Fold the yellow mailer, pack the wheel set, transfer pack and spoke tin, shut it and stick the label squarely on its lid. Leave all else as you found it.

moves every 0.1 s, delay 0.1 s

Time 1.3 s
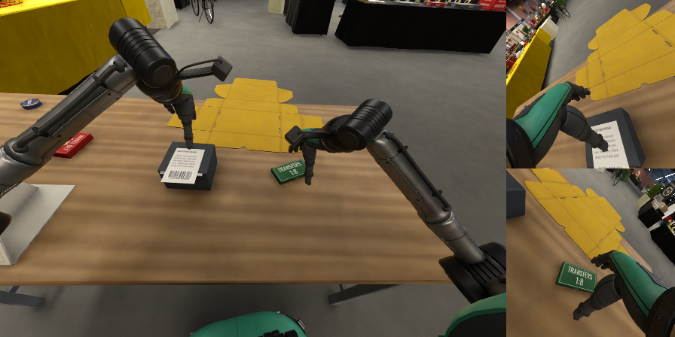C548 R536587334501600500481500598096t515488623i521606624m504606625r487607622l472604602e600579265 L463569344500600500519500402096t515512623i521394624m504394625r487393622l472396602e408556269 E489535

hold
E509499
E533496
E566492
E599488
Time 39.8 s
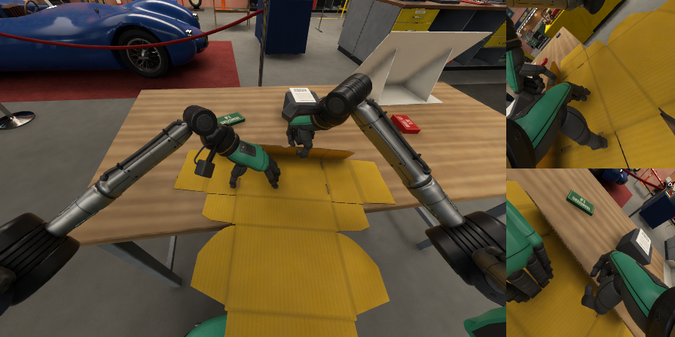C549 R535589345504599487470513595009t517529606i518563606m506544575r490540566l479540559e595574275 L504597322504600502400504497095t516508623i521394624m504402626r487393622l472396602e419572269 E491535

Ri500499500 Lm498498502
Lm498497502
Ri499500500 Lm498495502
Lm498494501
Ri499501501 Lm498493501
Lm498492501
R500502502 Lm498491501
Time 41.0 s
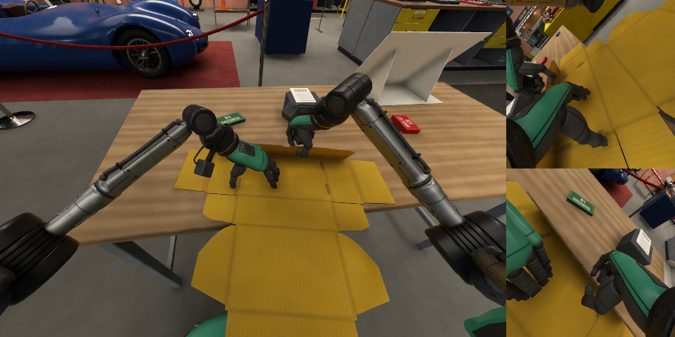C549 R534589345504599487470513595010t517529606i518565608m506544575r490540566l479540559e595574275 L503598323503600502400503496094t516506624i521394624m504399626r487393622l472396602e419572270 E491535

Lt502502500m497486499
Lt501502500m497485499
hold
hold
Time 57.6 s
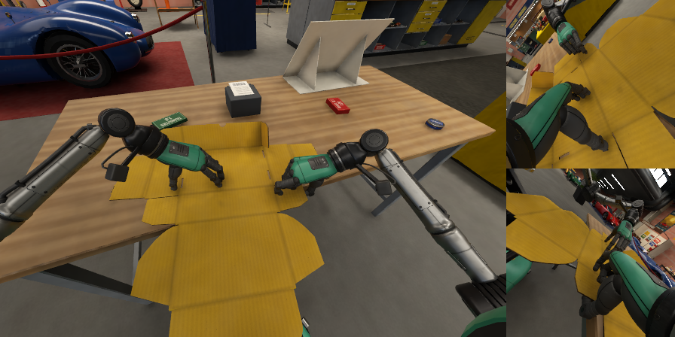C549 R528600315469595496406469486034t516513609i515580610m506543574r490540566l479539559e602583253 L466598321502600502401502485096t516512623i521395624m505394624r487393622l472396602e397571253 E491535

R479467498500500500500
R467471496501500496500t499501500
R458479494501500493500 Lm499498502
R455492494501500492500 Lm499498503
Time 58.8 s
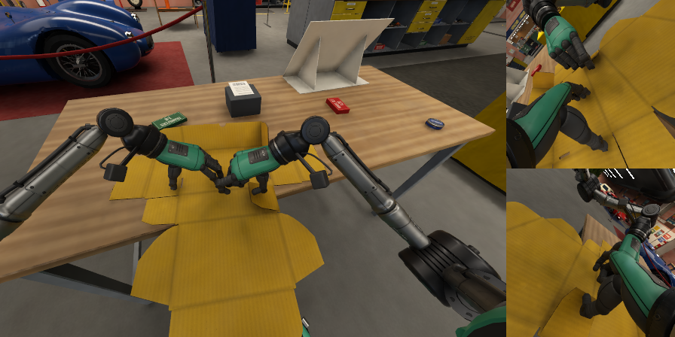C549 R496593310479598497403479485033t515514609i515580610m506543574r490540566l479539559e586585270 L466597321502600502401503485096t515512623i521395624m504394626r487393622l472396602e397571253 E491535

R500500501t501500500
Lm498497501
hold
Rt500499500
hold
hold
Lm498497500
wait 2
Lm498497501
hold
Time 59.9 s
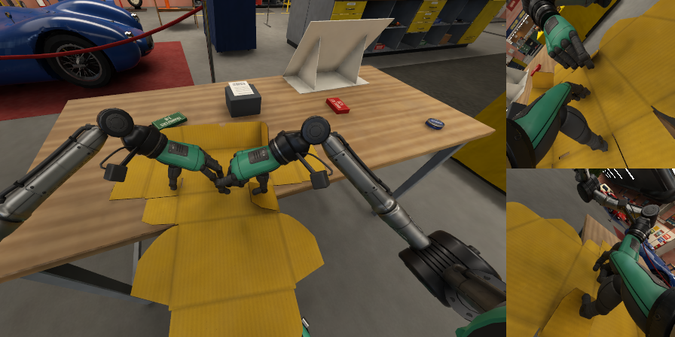C549 R496593310479598497403479485034t515513609i515580610m506543574r490540566l479539559e586585270 L466598321502600502401502486096t515512623i521395624m504394625r487393622l472396602e397571253 E491535

Lt501500500
hold
hold
Lm498496502
Rt501500500
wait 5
Rt501501500
hold
Lm498496500
Rt501500500
hold
R506493503
R518477506 Lt499500500
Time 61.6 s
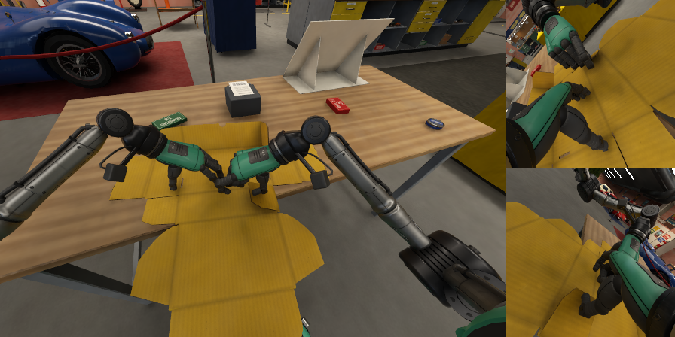C549 R496593310479598497403479485033t517514609i515580610m506543574r490540566l479539559e586585270 L466598321502600502401502486096t516512623i521395624m504394625r487393622l472396602e397571252 E491535

R528466511
R531464516t499500500
R532471523500500499500t498500500
R534484531
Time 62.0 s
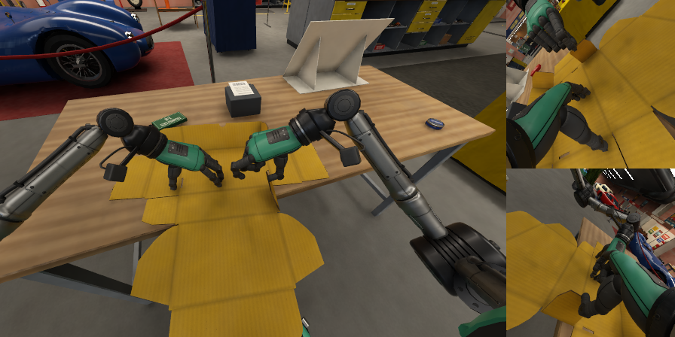C549 R508578315479598498403479485033t517514609i515580610m506543574r490540566l479539559e591578274 L466598321502600502401502486096t515512623i521395624m504394625r487393622l472396602e397571253 E491535

R536494536499500498500
R537499537500500498500
R538504534500500498500
R541509528500500497500 Lt500499499
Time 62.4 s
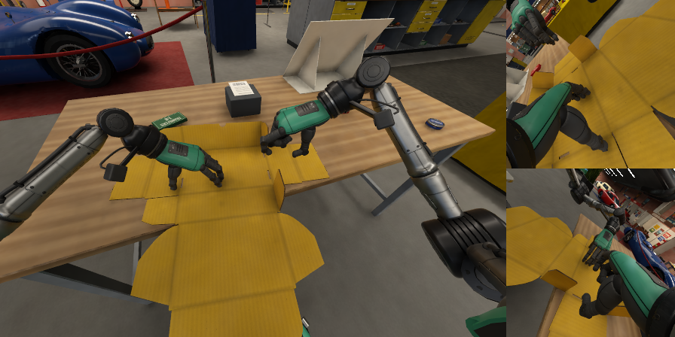C549 R524575330481598498403481485033t516514609i515580610m506543574r490540566l479539559e594572277 L466598321502600502401502486096t515512623i521395624m504394625r487393622l472396602e397571252 E491535

R543515519501500496500 Lm499496501
R544522509501500496500 Lt501498500
R543527502500501496500 Lt500500501
R542529498500500496500 Lt500501501
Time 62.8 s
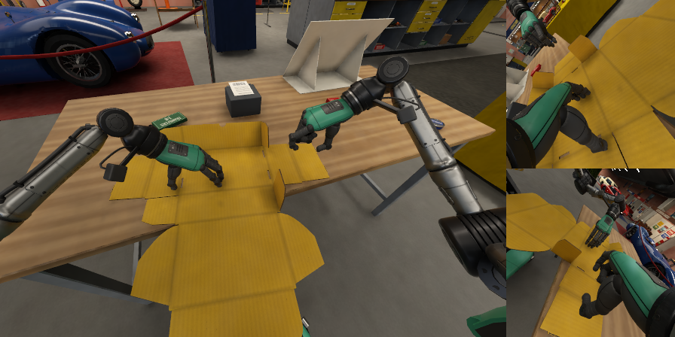C549 R540581336485599498402485485033t516514609i515580610m506543574r490540566l479539559e599570275 L466598321502600502401502486096t515511622i521395624m504393625r487393622l472396602e397571252 E491535

R534532498500500497500
R518536500
R505535501500500499500
R499527501
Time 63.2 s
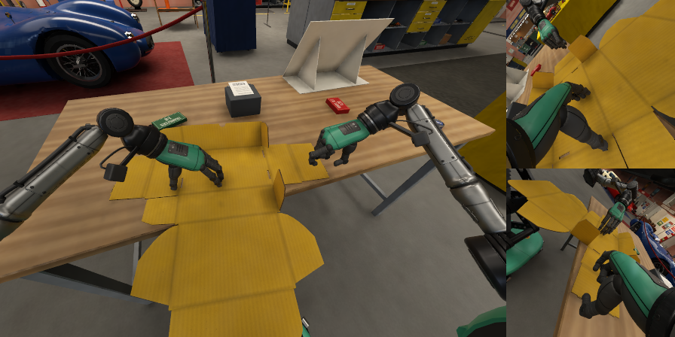C549 R554596335489599498402489485033t516514609i515580610m506543574r490540566l479539559e604573266 L466598321502600502401502485096t515512623i521395624m504394625r487393622l472396602e397571253 E491535

R499516501 Lt500501499
R500508501 Lm498496501
hold
Rt500499501 Lt500501500
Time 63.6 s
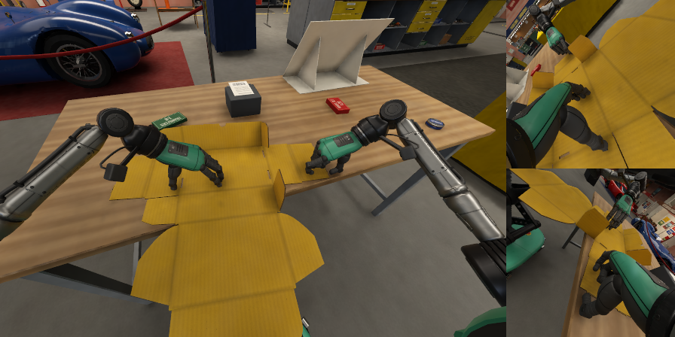C549 R554602335490599499402490485033t516514609i515580610m506543574r490540566l479539559e604574266 L466598321502600502401502485096t515512623i521395624m504394625r487393622l472396602e397571253 E491535

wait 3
Rt500498502
Lt500499500
R497501501 L501512500
R490500499 L501514500
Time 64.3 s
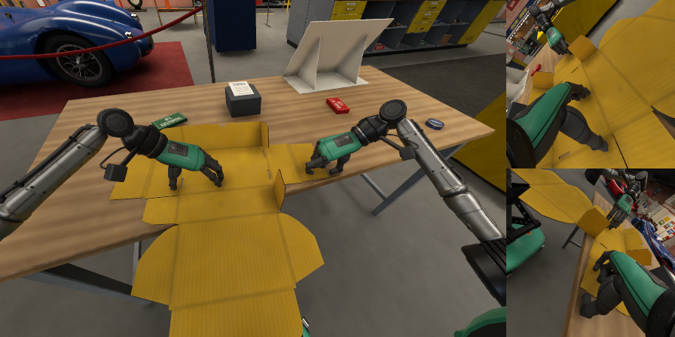C549 R554602335490599499402490485033t515514609i515580610m506543574r490540566l479539559e604574266 L466598321502600502401502485096t515512623i521395624m504393625r487393622l472396602e397571253 E491535

R486499498 L501515500
R488499499 Lm498496502
R490499499499500502500t500502499 Lm498495502
R492495500499500505500t500505498
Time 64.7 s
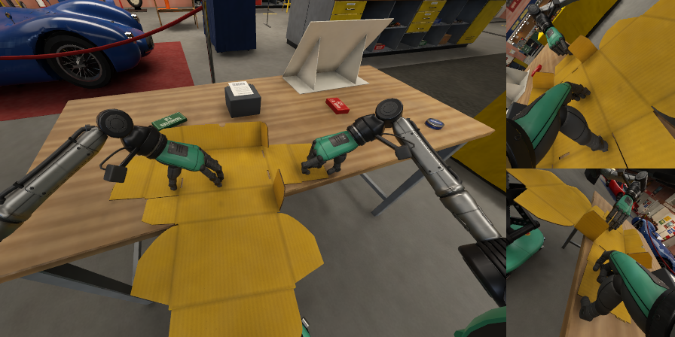C549 R551601334491600499402491485039t515508612i515580610m506543574r490540566l479539559e603574266 L466598321503600502401503485096t515512622i521395624m504395625r487393622l472396602e397571252 E491535

R494491500498500508500t501507497 Lt500499500
R494488500498500511500t501509496 Lt500498500m498493501
R493486499498500513500t501510496
R491484499497499516500t502512495 Lt500497500m498492500
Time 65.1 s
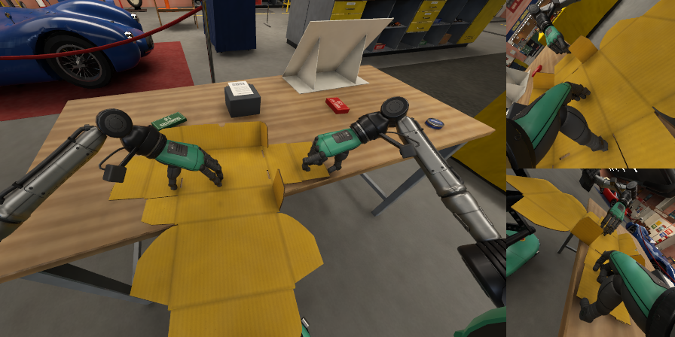C549 R550597334481598498403481486041t515506612i515580610m506543574r490540566l479539559e603575266 L466597321503600503401503486096t515511622i521395624m504396626r487393622l472396602e396571252 E491535

R490484499497499517500t502512494 Lt500498501
R488485499497499516500t501512494 Lt500501501m498491500
R488485500497500514500 Lm498491499
R486487500497500513500 L500516500497500505500t500502499m498491499
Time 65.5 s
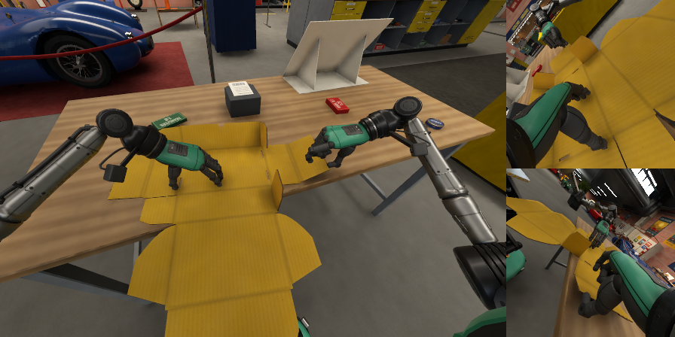C549 R548589333461592495409461486031t517516607i515580610m506543574r490540566l479539559e601577265 L466598321503600503401503485096t515509623i521395624m504395626r487393622l472396602e397571253 E491535

R485489500498500510500t499501500 Lt501502499m498491499
R485489500498499508500t499499501 Lt501503499m498491500
R488492500t499498502
R493496501499500503500t498498502 Lt501502499
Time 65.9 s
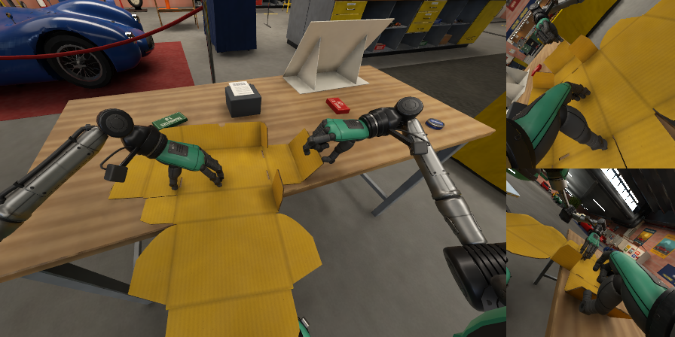C549 R542583332448585493416448487028t517519606i515580610m506543574r490540566l479539559e599579266 L466598321502600502401503485096t515510623i521395624m504394625r487393622l472396602e397571253 E491535

Rt498498502
Rt498498502 Lt501501499
Rt499498502 Lt501500500
Lt501499500
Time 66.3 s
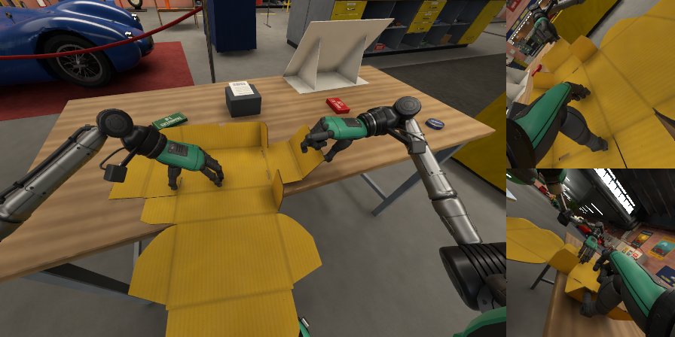C549 R541582332446584492417445488032t515515609i515580610m506543574r490540566l479539559e598580266 L466598321503600502401503485096t515511622i521395624m504394625r487393622l472396602e397571252 E491535

Rt500499501 Lt501498501
Lt501497501m498491500
Rt501500500 Lt501496501
R501501502500500499500
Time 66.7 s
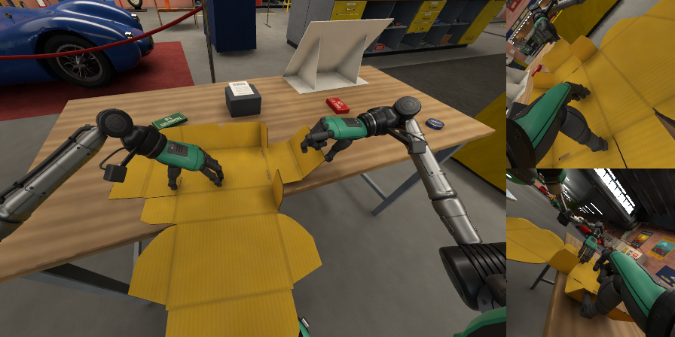C549 R541582332446584492417445488034t515513610i515580610m506543574r490540566l479539559e598580266 L466598321503600502401503485096t515511623i521395624m504394625r487393622l472396602e397571252 E491535

R510499503500500497500 Lt501497500
R520497504500500495500t501501499
R525508505501500494500t501501499
R525524506501500493500t501501499
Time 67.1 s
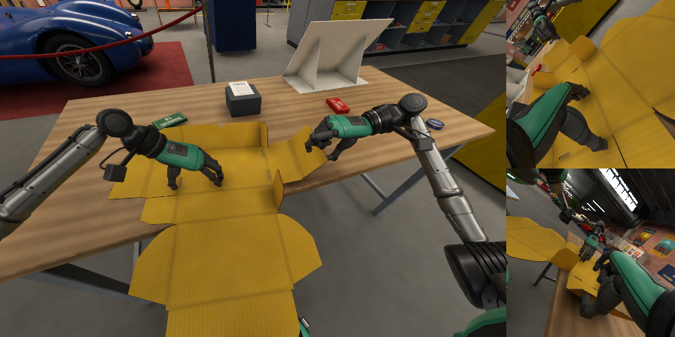C549 R546581333450587493414450487034t516513610i515580610m506543574r490540566l479539559e601577266 L465598321502600502401503485096t516510622i521395624m504393625r487393622l472396602e397571252 E491535

R519535505500500493500 Lm497493500
R511536504500501494500t499500500
R500529502501500496500
R492519501 Lt500498501
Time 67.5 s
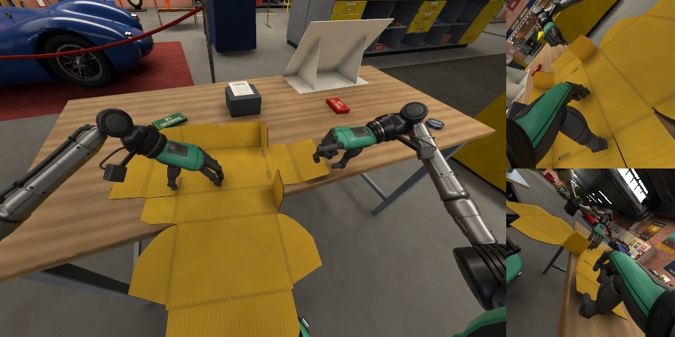C549 R553595334458591494410458487033t516514609i515580610m506543574r490540566l479539559e601578264 L465598321502600502401503485096t516510622i521395624m504392625r487393622l472396602e397571252 E491535

R488509500500500499500 Lm497494501
R486501499
R485488499499500501500
R485475500499500502500
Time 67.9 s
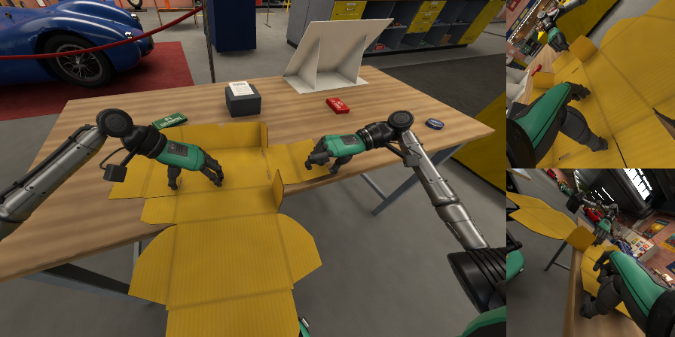C549 R548597333459591494410459487033t515513609i515580610m506543574r490540566l479539559e600579264 L466598321503600502401503485096t515510623i521395624m504393625r487393622l472396602e397571252 E491535

R482466501500500501500
R476461501500500499500 Lm498493500
R470462502500500495500
R465466503501500492500
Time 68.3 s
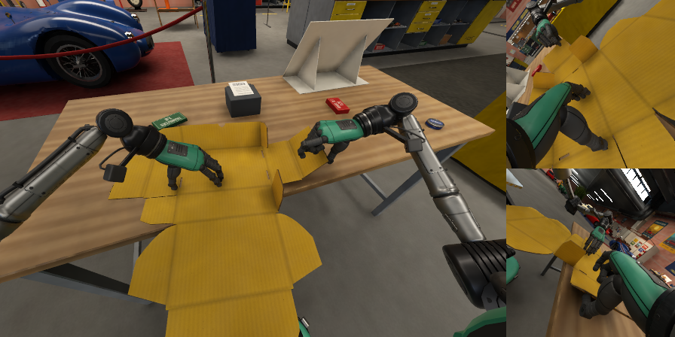C549 R540583332459591495410459487034t516513609i515580610m506543574r490540566l479539559e599578267 L466598321503600502401503485096t515510623i521395624m504393626r487393622l472396602e397571252 E491535

R460472504501500490500t499500500
R456477504502500489500
R453483503502500488500 Lm498494500
R451490503502500488500t499501500
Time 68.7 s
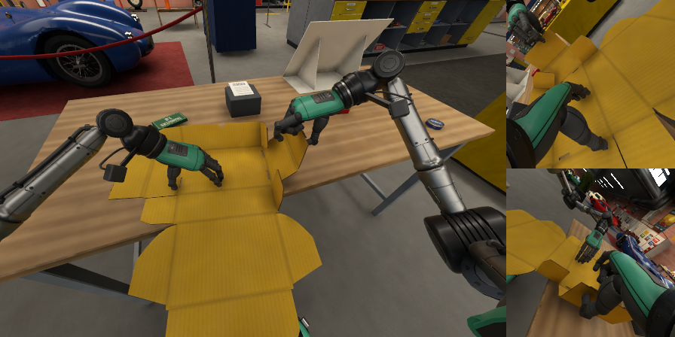C549 R524570333473596496405473486034t516513609i515580610m506543574r490540566l479539559e592572279 L466598321503600502401503485096t515510623i521395624m504393625r487393622l472396602e397571252 E491535

R450496503502500489500
R452500504501500491500
R469501503501500495500
R489501502501501498500
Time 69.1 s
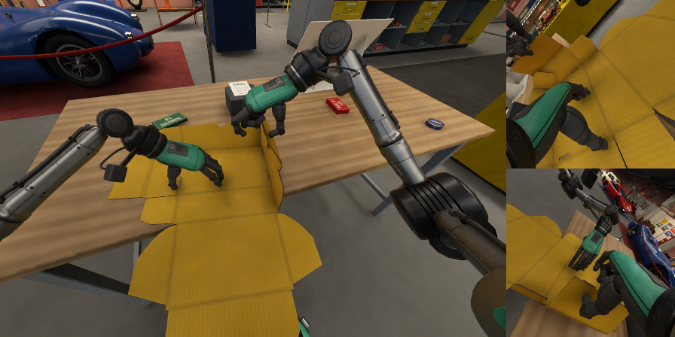C549 R501567334491600498401491485034t515513609i515580610m506543574r490540566l479539559e576566292 L466598321502600502401503485096t515510623i521395624m504393625r487393622l472396602e397571253 E491535

hold
hold
hold
hold
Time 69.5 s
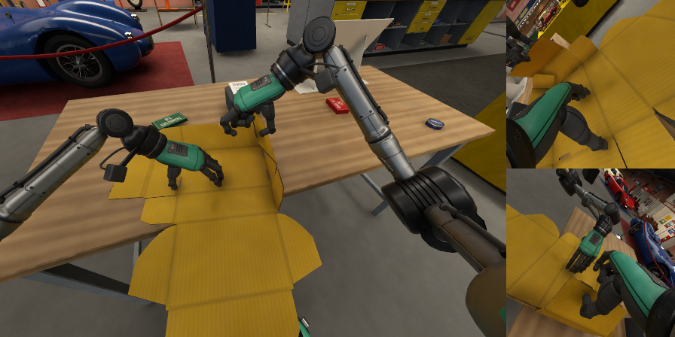C549 R500567334492600500401492486033t515513609i515580610m506543574r490540566l479539559e576566292 L466598321502600502401503485096t515510623i521395624m504393625r487393622l472396602e397571252 E491535

R500503503
R500504505
Rt501500500
Lm498495500
Lm498495501
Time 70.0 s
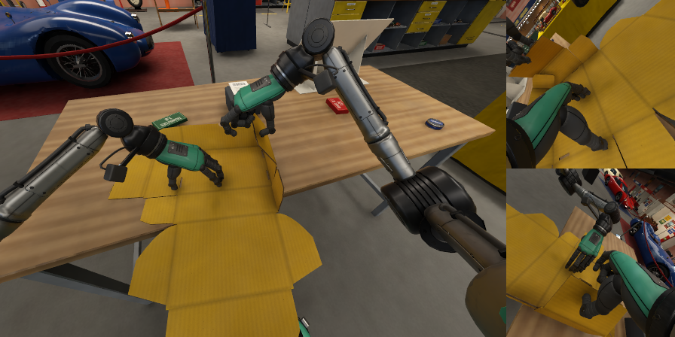C549 R500568335492600500401492486033t515513609i515580610m506543574r490540566l479539559e576566292 L466598321502600502401503485096t515510623i521395624m504393625r487393622l472396602e397571253 E491535

hold
hold
hold
Lm498495501
hold
hold
hold
Rt501500500
hold
hold
Rt501500500
hold
Rt501500500
Rt501500500 Lm498496501
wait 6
Lt500498500
hold
hold
Lm498496502
Rt501500499
hold
hold
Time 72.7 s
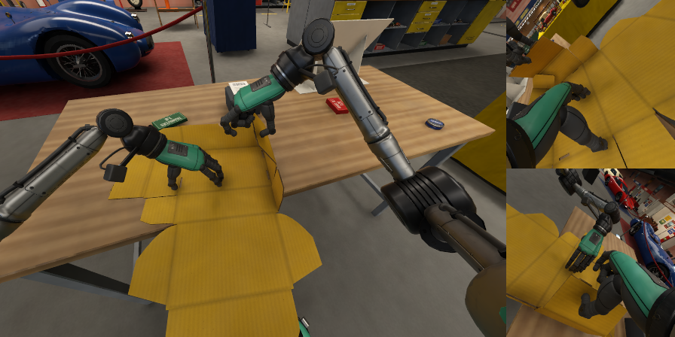C549 R500568334492600500401492486034t517513609i515580610m506543574r490540566l479539559e576566292 L466598321503600503401503485096t515510622i521395624m504394626r487393622l472396602e397571252 E491535

Rt501500500
R502499503t499498505i499503504 Lt499498501
R506490505t498493513i500509513
R509481508t499488515i500511514
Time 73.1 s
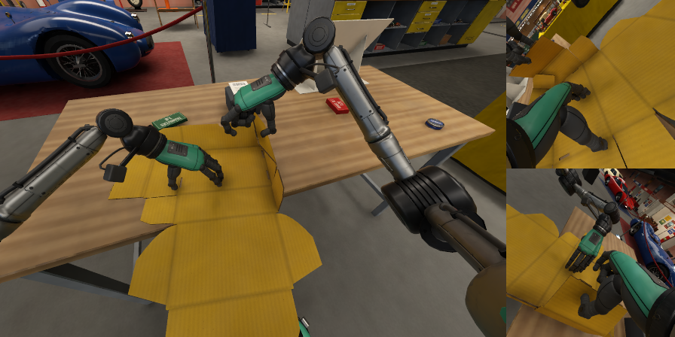C549 R500567335492600499401492486037t517511612i515583613m506543574r490540566l479539559e576566292 L466598321503600503401503485096t515510623i521395624m504394626r487393622l472396602e397571252 E491535

R510477510t501492510 Lm498496500
R510479509t501499503i500503502 Lm498495500
R506488506t504502500
Rt501501499i500501500 Lt500498500
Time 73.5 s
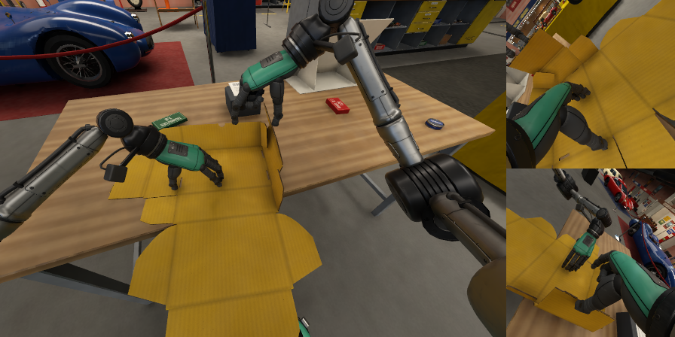C549 R505558337491600500401491486051t518502625i515593625m506543574r490540566l479539559e576561295 L466598321502600502401503485096t515510623i521395624m504394625r487393622l472396602e397571252 E491535

R500501503t498499500
Rt496498500
hold
Rt497499500
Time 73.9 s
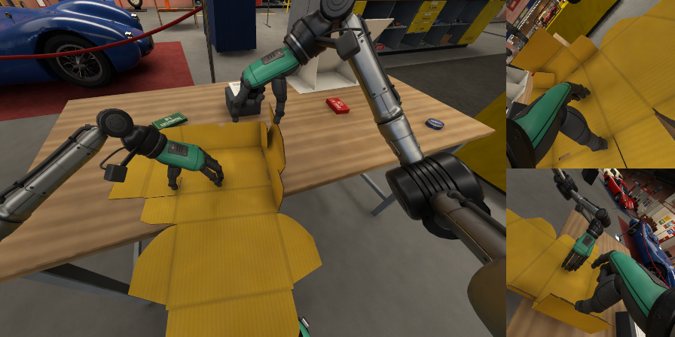C549 R505557338492600500401492486053t516501624i515594625m506543574r490540566l479539559e576560295 L466598321502600502401503485096t515510623i521395624m504393625r487393622l472396602e397571253 E491535

Rt499500500
hold
hold
R501482502 Lm498496501
R501466502
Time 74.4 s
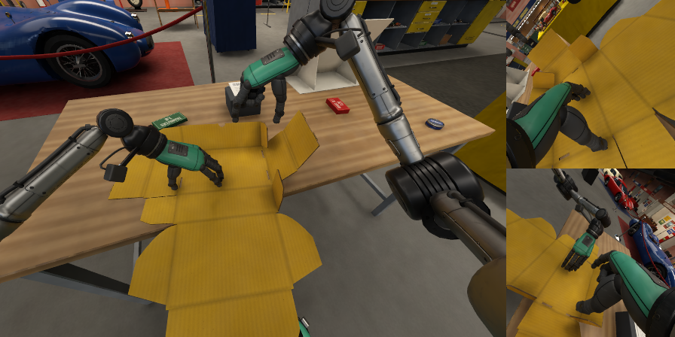C549 R505557338492600500401492486053t515501624i515594625m506543574r490540566l479539559e576560295 L466598321502600502401503485096t515510623i521395624m504393625r487393622l472396602e397571253 E491535

R500474502
hold
hold
hold
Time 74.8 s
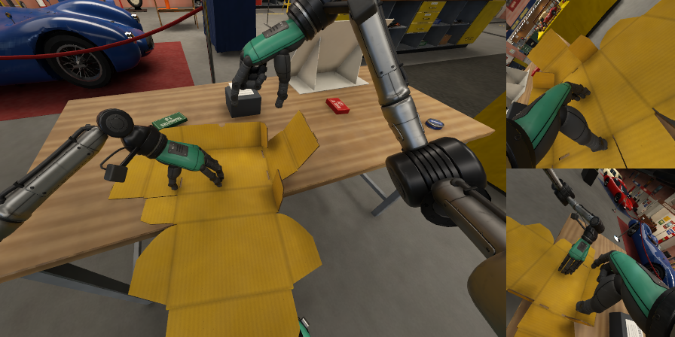C549 R505547338492600500401492486053t515501624i515594625m506543574r490540566l479539559e574554298 L466598321502600502401503485096t515510622i521395624m504393625r487393622l472396602e397571253 E491535

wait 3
Rt500497500i501503501m499500508r500499503l500500501
Rt500493500i503507500m498509528r499500520l501496509
Rt500490499i505509499m498537545r497521547l499505533
Rt500491499i505508499m498559539r497548551l495535547
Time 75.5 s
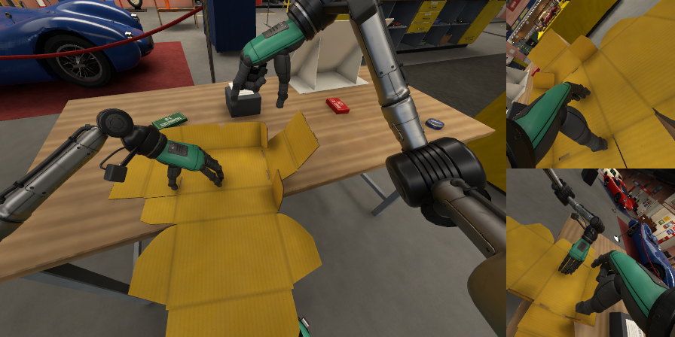C549 R505547338492600500401492486059t515497624i516598626m506544587r490538573l479537562e574554298 L466598321502600502401503485096t515510622i521395624m504393625r487393622l472396602e397571253 E491535

Rm500544520r498560531l490562531
Rm501524502r500545507l494558506
Rm500511499r501519498l498529495 Lm499496501
Rr500509498l501509496
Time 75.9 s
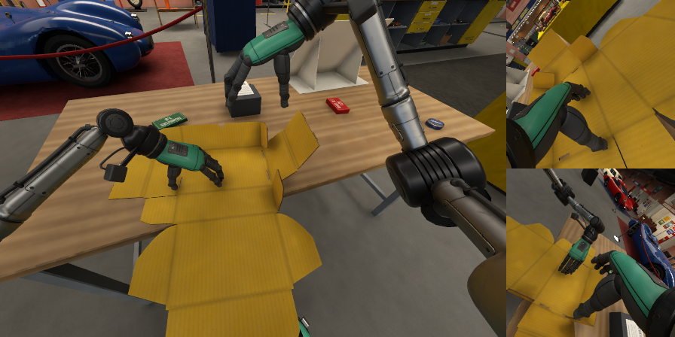C549 R505547338492600500401492486096t515488623i521606624m504601626r487601623l471599605e574554298 L466598321502600502401503485096t515510622i521395624m504393625r487393622l472396602e397571253 E491535

Rl501504498
hold
L500501499
L498479499e498487510
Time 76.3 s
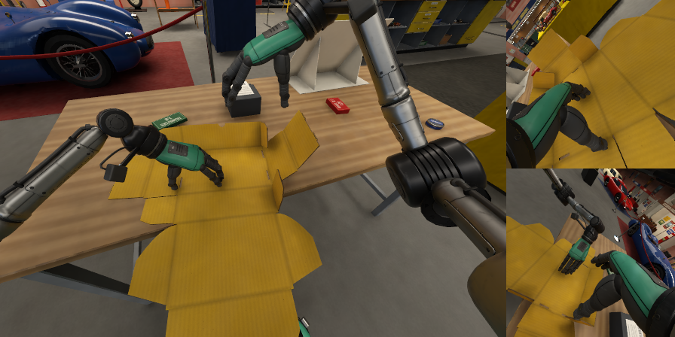C549 R505547338492600500401492486096t515488623i521606624m504606625r487607621l472603603e574554298 L466598321502600502401503485096t515510622i521395624m504393625r487393622l472396602e397571253 E491535

L496457502t500501500
L494446503500499501500t500503500m501503499
R497512494500500499500 L489454510502496497500t500503500m501504499
R492533489500500496500 L483467524503493492500t500502500
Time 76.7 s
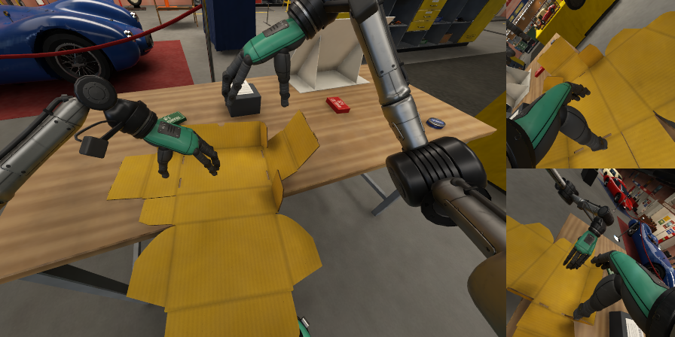C549 R505547337491600499401491486096t515488623i521606624m504606625r487607621l472604602e574554297 L464582321499600501401500485096t515510623i521395624m503391626r487393622l472396602e396564256 E491535

R489548486500500494500 L479481535504491488500
R488551485501500495500 L478491540506490486500
R490551486501500496500e508522486 L478497540506489486500
R493552489500500497500e508520486 L479498539506489487500
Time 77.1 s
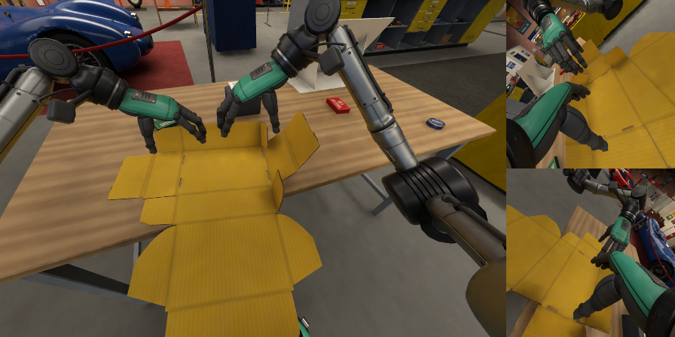C549 R501565332498600500401498486096t515488623i521606624m504606625r487607621l472604602e576563292 L456572335515599508405517473096t515512623i521395624m504393625r487393622l472396602e396563257 E491535

R496553494500499498500 L479498539506489487500
R499554498 L479499539507489486500
R500540500500500500500 L478499540507488486500
R500517499 L478498540507488487500
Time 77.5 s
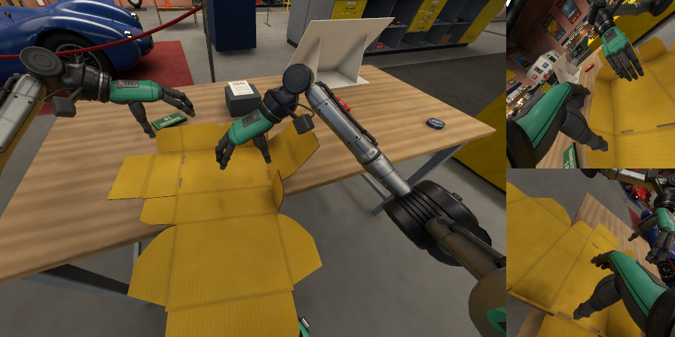C549 R499590329502600500401502485096t515488623i521606624m504606625r487607621l472604602e579573285 L446571354535591522418541459096t515512623i521395624m504393625r487393622l472396602e400566260 E491535

R500503499 L479497539507489487500
L480498538506489487500
L485500529505491490500
L493500513
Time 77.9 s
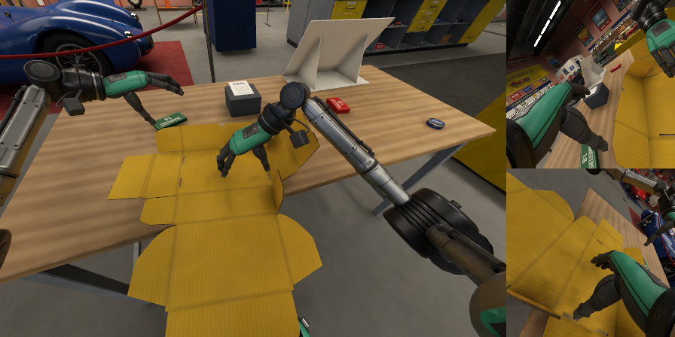C549 R499592329502600500401502486096t515488623i521606624m504606625r487607621l472604602e579574285 L439569370547581534434558452096t515512623i521395624m504393625r487393622l472396602e405565264 E491535

R500499500 L499500502
hold
hold
hold
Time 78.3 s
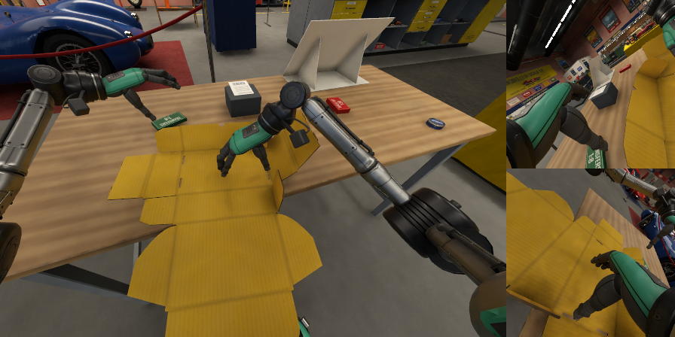C549 R499592329502600500401502486096t515488623i521606624m504606625r487607621l472604602e579573285 L437569373548579538438562451096t515512623i521395624m504393625r487393622l472396602e406565265 E491535

hold
R500499498 L500500500
hold
R500499499 L500500500
hold
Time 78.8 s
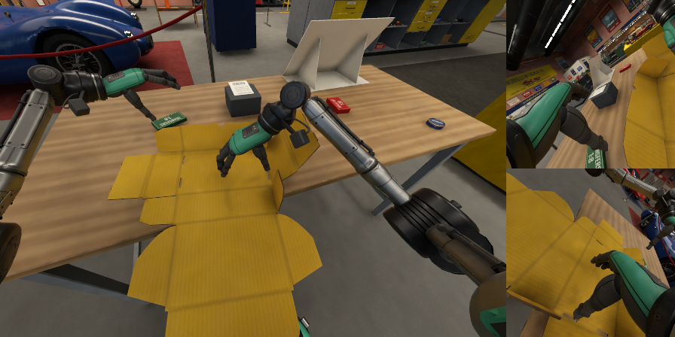C549 R499592328502600500401502486096t515488623i521606624m504606625r487607621l472604602e579573285 L437569373548579538438562451096t515512623i521395624m504393625r487393622l472396602e406565266 E491535

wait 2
Lm500501500
Li498500500m500515500r500508501l500501501
Li496500500m501547485r500538496l502520507
Li495500500m501554465r502562471l505552498
Li496500500m502539454r502551450l507561471
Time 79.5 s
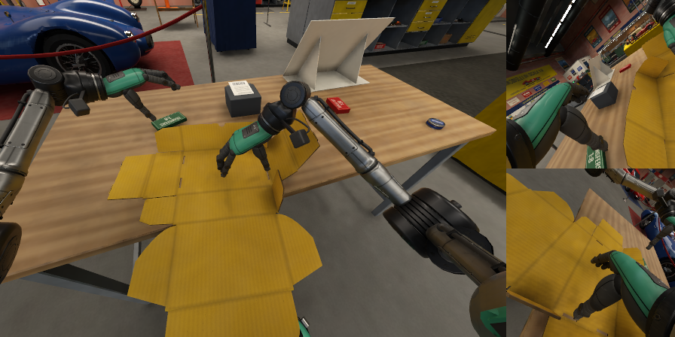C549 R499592328502600500401502486096t515488623i521606624m504606625r487607621l472604602e579573285 L437569373548579538438562451085t515512623i518394624m505430617r487422620l473410608e406565266 E491535

Lm501516466r503523453l505538452
Ll502511465
Ll500499484
Lr500500498
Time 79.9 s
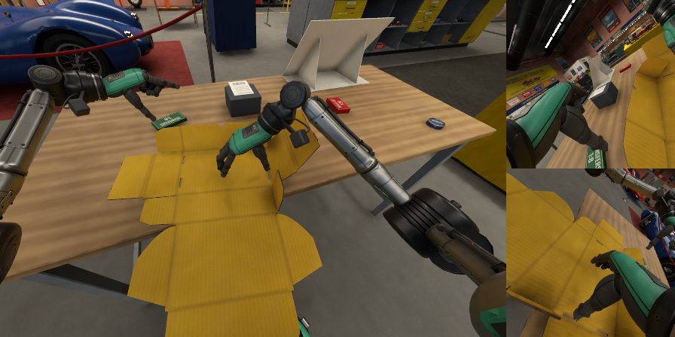C549 R499592328502600500401502486096t515488623i521606624m504606625r487607621l472604602e579573285 L437569373548579538438562451072t515512623i515394624m506456575r490460568l479461563e406565266 E491535

Lr500500499
Ll500500499
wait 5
R500508500 L501519499
R500517500 L504538499
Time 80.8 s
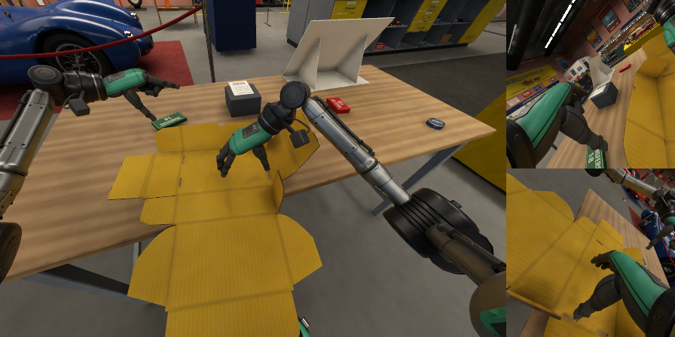C549 R499592328502600500401502486096t515488623i521606624m504606625r487607621l472604602e579573285 L437569373548579538438562451072t515512623i515394624m506456574r490460566l478461560e406565266 E491535

R500521500 L509541498e505514494
R500518500 L514531496
R500511499 L513520489500500500500
L510509482
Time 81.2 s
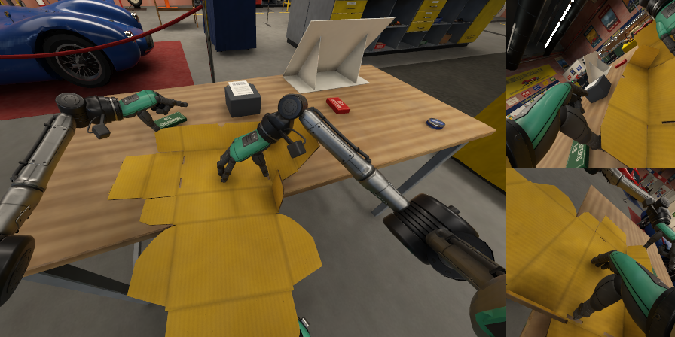C549 R498598329500600501401500486096t515488623i521605624m505606625r487607621l472604602e580576283 L440584373548579538438562451072t515512623i515394624m506456574r490460566l478461560e408571263 E491535

L505495476
L505486471
Rt501500500m500501502 L512481471
L521479475t502500500
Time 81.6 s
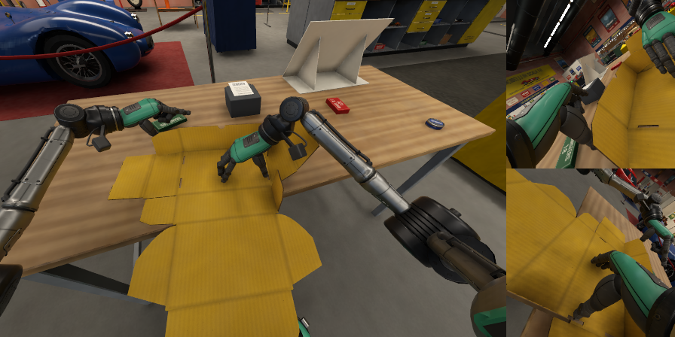C549 R498599329498600501401499486096t515488623i521605624m504606624r487607621l472604602e580576282 L443584363548579538438561451072t514512623i515394624m506456574r490460566l478461560e404577254 E491535

L530483485
L535488496t502500500
Rm500502502 L536494508
L535499515
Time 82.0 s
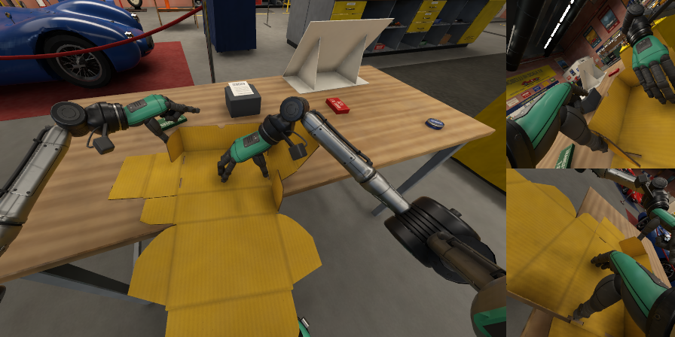C549 R498599329498600501401498486096t515488623i521605624m504606625r487607621l472604602e580576282 L457576356548579538438561451073t514514622i515394624m506456574r490460566l478461560e403578252 E491535

L530506520t502498500
L523512521t502497500e516499517
L513509514t502496501
Rm499503501 Lt503495501
